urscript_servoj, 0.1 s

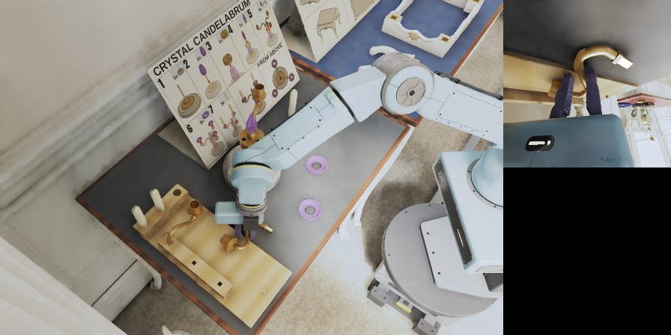R joints 6 60 29 66 -27 62 -92, 714 150 21, 4 30 -95, -100 0 -4, 20. Torso joints 425. Camera 708 526 878, 0 -55 -84, -100 1 -1
servoj([0.0980, 1.0409, 0.5080, 1.1564, -0.4663, 1.0760, -1.6137])
rq_move(183)
set_torso([0.425])

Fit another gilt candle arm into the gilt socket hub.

servoj([0.0975, 1.0426, 0.5076, 1.1557, -0.4665, 1.0786, -1.6140])
rq_move(251)
